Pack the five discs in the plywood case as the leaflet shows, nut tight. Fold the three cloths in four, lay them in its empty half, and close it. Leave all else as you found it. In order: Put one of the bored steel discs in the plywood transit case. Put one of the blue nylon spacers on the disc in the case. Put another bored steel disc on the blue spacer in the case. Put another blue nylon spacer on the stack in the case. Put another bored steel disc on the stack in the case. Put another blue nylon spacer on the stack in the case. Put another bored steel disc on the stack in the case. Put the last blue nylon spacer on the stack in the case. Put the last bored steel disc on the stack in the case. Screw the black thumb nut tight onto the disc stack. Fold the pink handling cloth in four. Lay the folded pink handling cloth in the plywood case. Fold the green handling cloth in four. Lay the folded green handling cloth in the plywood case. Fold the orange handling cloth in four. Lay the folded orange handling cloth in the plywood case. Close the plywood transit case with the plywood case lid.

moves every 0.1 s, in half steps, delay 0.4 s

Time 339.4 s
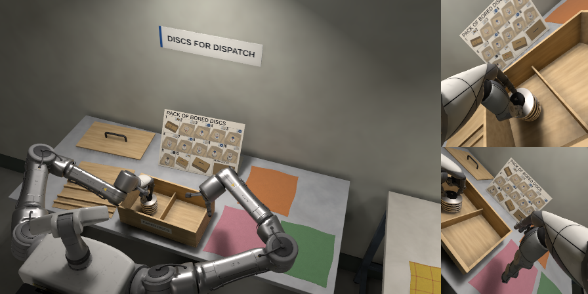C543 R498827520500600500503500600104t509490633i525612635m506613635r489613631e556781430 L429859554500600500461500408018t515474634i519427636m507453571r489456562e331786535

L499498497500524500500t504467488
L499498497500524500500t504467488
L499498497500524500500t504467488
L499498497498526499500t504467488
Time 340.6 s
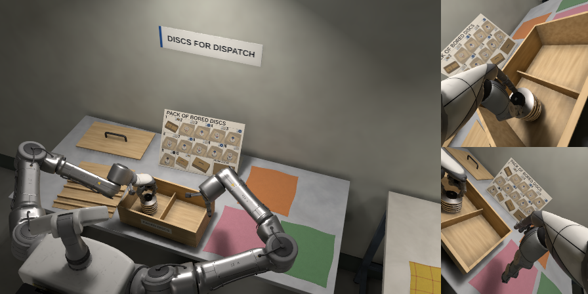C543 R498827520500600500503500600104t509490633i525612635m506613635r489613631e556781430 L429859554500600500420500440018t515474634i519427636m507452568r489453560e324780533

L499498497500524500500
L499498497500524500500
L499498497500524500500
L498498496500524500500e522462501
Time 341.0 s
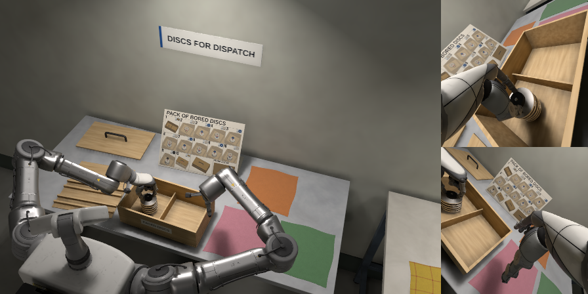C543 R498827520500600500503500600104t509490633i525612635m506613635r489613631e556781430 L429859554500600500411500455018t515474634i519427636m507452568r489453560e323776533

L498498496500524500500
L498498496500524500500
L498498496499524502500
L499498497499524502500
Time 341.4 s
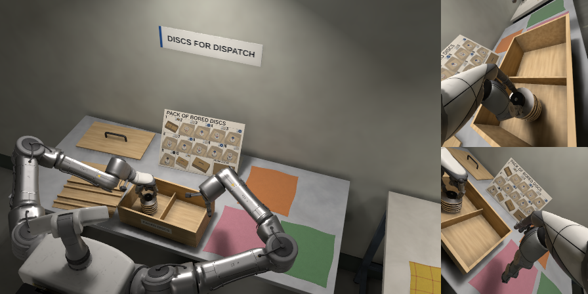C543 R498827520500600500503500600104t509490633i525612635m506613635r489613631e556781430 L429859554500600500404500471018t515474634i519427636m507452568r489453560e326771533

L499498497502524501500e541464501
L499498497502524501500e519500504
L498498496500526500500
L498498496500526500500
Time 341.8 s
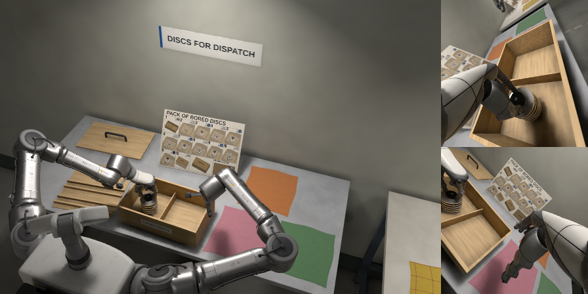C543 R498827520500600500503500600104t509490633i525612635m506613635r489613631e556781430 L429859554500600499401500488018t515474634i519427636m507452568r489453560e332761533

L498498496499526502500
L498498496499524502500
L499498495500526500500
L498498496500526500500
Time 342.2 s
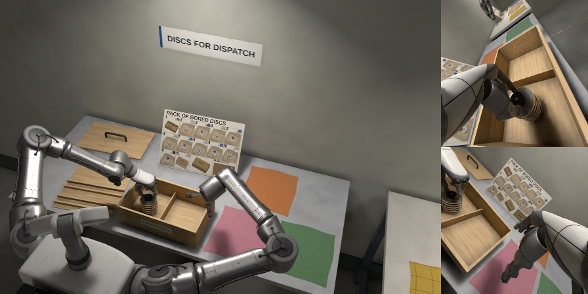C543 R498827520500600500503500600104t509490633i525612635m506613635r489613631e556781430 L429859554501600500400501506018t515474634i519427636m507452568r489453560e333763533

L498498496500526500500
L498498496500524500500
L498498496500524500500
L499498497499526502500t508467489e518522505
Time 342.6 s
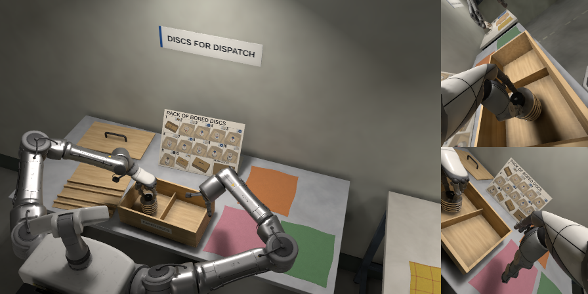C543 R498827520500600500503500600104t509490633i525612635m506613635r489613631e556781430 L429859554500600500403500523018t515474634i519427636m507452568r489453560e331771534

L498498496499526502500t508467489
L499498497500526500500t508467488
L498498499500524500500t508467488
L500498500502518501500t508467489i503533487
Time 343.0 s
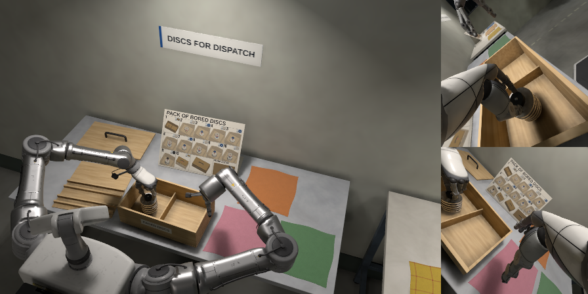C543 R498827520500600500503500600104t509490633i525612635m506613635r489613631e556781430 L429859554501600500408501539018t515474634i519427636m507452568r489453560e332776535

L501498498502512501500t508467489
L500498500500510500500t508467488i504532487
L501498503500508500500t509467488
L502498501500508500500t508467488
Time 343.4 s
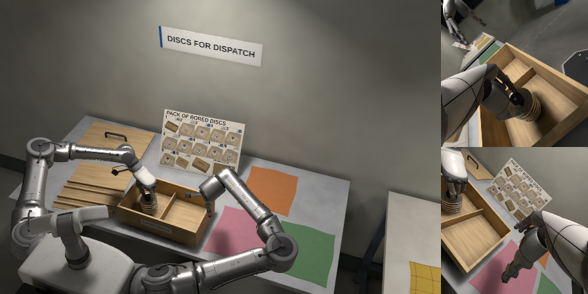C543 R498827520500600500503500600104t509490633i525612635m506613635r489613631e556781430 L429859553500600499416501555018t515474634i519427635m507452568r489453560e335779536

L501498498500510500500t509467488i498533485
L499498497502516501500t509467488i496533485
L501498498502520501500t510467488i499533486e524506502
L502498504501518498500t510467488i504531488
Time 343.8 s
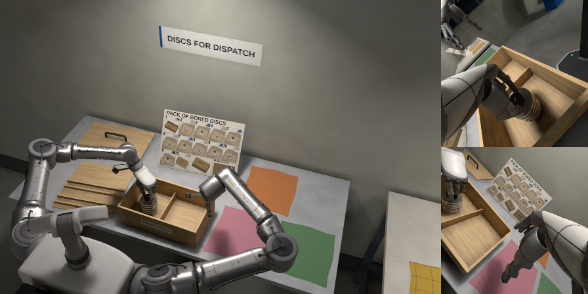C543 R498827520500600500503500600104t509490633i525612635m506613635r489613631e556781430 L429859553500600499420500560017t515473634i526429636m507452568r489453560e336780536

L504496505500512500500t510466488i505530488
L504498505500508500500t510467488
L503498502502508501500t510467488i503532487
L501498498502508501500t510467488i499534485
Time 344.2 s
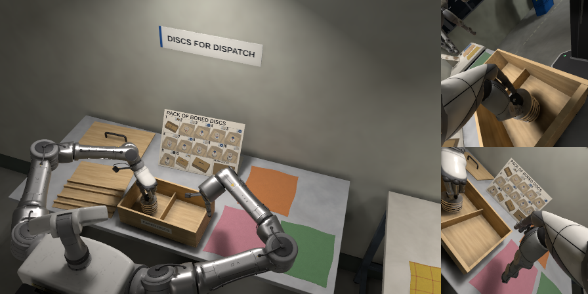C543 R498827520500600500503500600104t509490633i525612635m506613635r489613631e556781430 L428859553500600500427500569018t515474634i516428635m507452568r489453560e339781537

L501498498501510498500t510467488
L503498499501516498500t511467488i502533486
L502498501502522501500t511467488i503532487
L503498502502524501500t511467488i505531488
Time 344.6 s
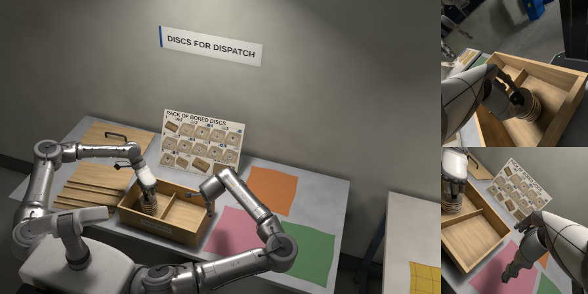C543 R498827520500600500503500600104t509490633i525612635m506613635r489613631e556781430 L428859553500600499432500573017t515473634i522428636m507452568r489453560e340782537

L504498500500524500500t511467488
L504498500500524500500t511467488e535506504
L503498499502524501500t511467488
L503496499502526501500t511467488
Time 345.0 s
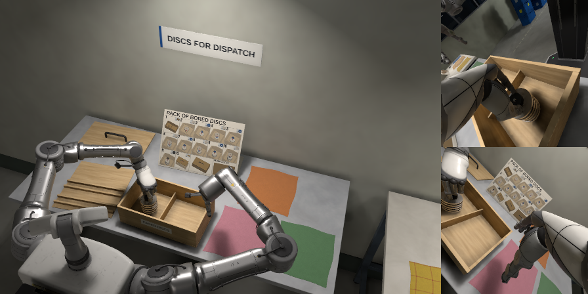C543 R498827520500600500503500600104t509490633i525612635m506613635r489613631e556781430 L428859553500600499442500581018t515473634i516427635m507452568r489453560e344784537

L503498499500526500500t511467488
L503498499501526498500t511467488
L501496498503524499500t510467488
L501498498502520501500t510467488
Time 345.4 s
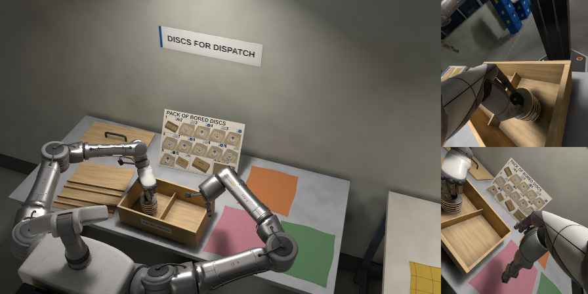C543 R498827520500600500503500600104t509490633i525612635m506613635r489613631e556781430 L428859553500600499456500590018t515473634i516427635m507452568r489453560e348785538

L504498498502514501500t510467488i506532487
L504498498502512501500t510467488
L501498498502510501500t510467488
L501498498500510500500t510467488
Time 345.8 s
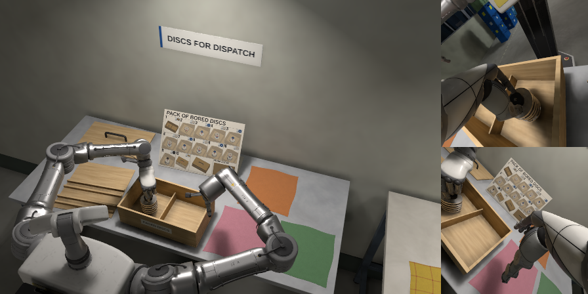C543 R498827520500600500503500600104t509490633i525612635m506613635r489613631e556781430 L428859553500600499471501596018t515473634i516427635m507452568r489453560e352786538

L501496498500512500500t510467488e521496500
L502496497502516501500t510467488
L502498497502522501500t510467488
L502498497501518498500t510467488
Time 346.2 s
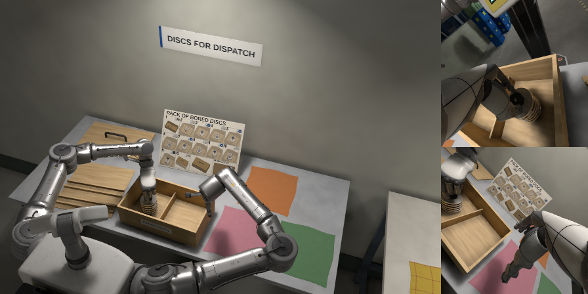C543 R498827520500600500503500600104t509490633i525612635m506613635r489613631e556781430 L428859553500600499477501597018t515473634i516427635m507452568r489453560e354787538

L502498497501514498500t509467488
L502496497502512501500t509467488
L502498497502510501500t509467488
L502498497502510501500t509467489i506533487
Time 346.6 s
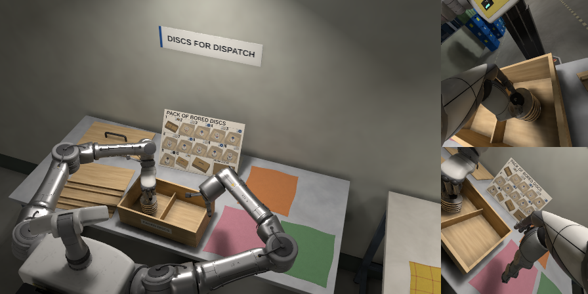C543 R498827520500600500503500600104t509490633i525612635m506613635r489613631e556781430 L428859553500600499489501599018t515473634i516427635m507452568r489453560e357786538

L500496496500512500500t509468489
L500498496500512500500t509467489
L502498497502510501500t509467488
L502498497503510499500t509467488
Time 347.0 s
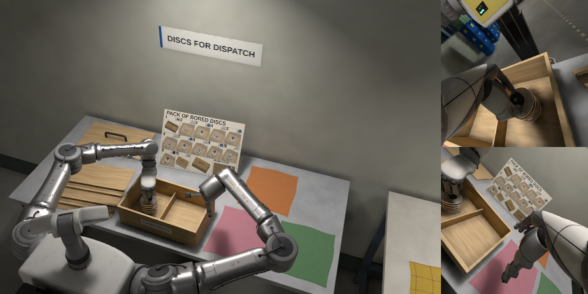C543 R498827520500600500503500600104t509490633i525612635m506613635r489613631e556781430 L428859554500600499494501600018t515473634i516427635m507452568r489453560e359786538

L504498498501512498500t509467488e522494499
L504498498500512500500t509467489
L505496496502512501500t508468489
L505496496502516501500t508468489
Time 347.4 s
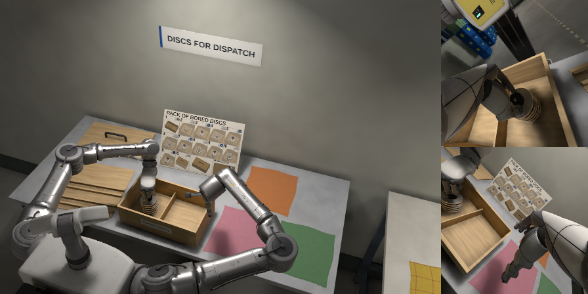C543 R498827520500600500503500600104t509490633i525612635m506613635r489613631e556781430 L428859554500600499500501600018t515473634i516427635m507452568r489453560e360787538

L505498496501522498500t508468489
L506498494501520498500t508468489
L506496494502514501500t508468489
L507496495502512501500t508468489e524494498
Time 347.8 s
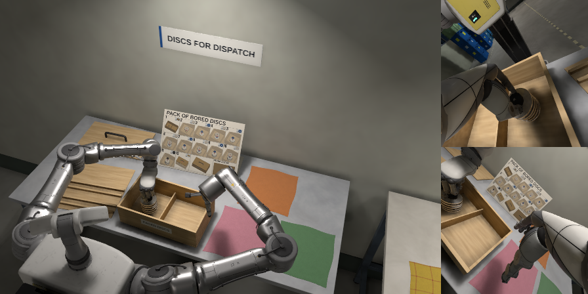C543 R498827520500600500503500600104t509490633i525612635m506613635r489613631e556781430 L428859554500600499508501600017t515473634i516427635m507452568r489453560e362786538

L500498496500496500500t508469489e500504500
L500498496t507469489
hold
hold
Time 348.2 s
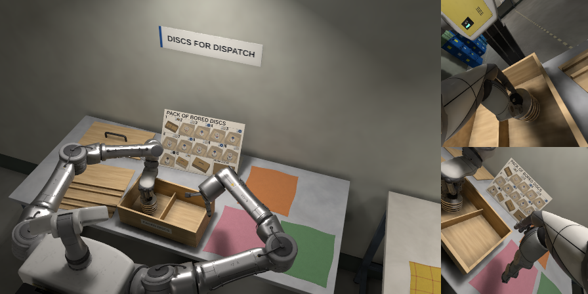C543 R498827520500600500503500600104t509490633i525612635m506613635r489613631e556781430 L427859554499600499518501598017t515472633i516427635m507452568r489453560e365785537

hold
L499498497500500500500
hold
hold
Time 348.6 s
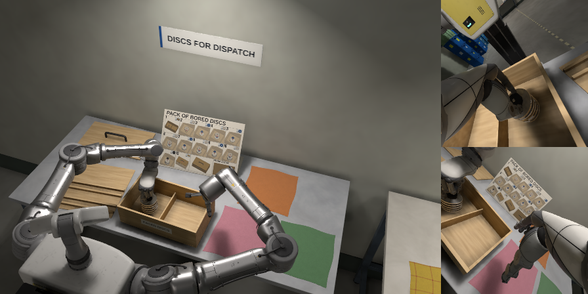C543 R498827520500600500503500600104t509490633i525612635m506613635r489613631e556781430 L427859554500600499515501599017t515472633i516427635m507452568r489453560e363786538

hold
L498498496500500500500
hold
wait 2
Lt505477493i504524492
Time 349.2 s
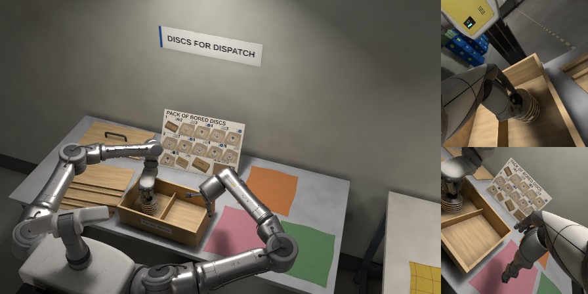C543 R498827520500600500503500600104t509490633i525612635m506613635r489613631e556781430 L427859554500600498514502599017t515473633i516428635m507452568r489453560e363786538

Lt501493499i501507499
Lt500501500i500499500
L498498499
Li500499500
Lt500500499
Lt499503500i500497500
Lt499506500i500493500m500501504r500502504
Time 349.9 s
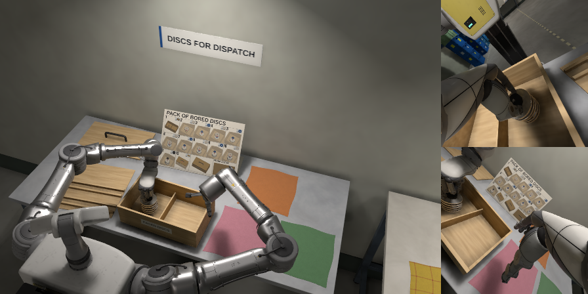C543 R498827520500600500503500600104t509490633i525612635m506613635r489613631e556781430 L427859554500600498514502599020t514475634i516426636m507452568r489453560e363786538

Lt499508500i501492499m500501506r500501505
Lt499504500m500500506r500501506
Li500498500m500500507r500501506
Lt500499501m500500506
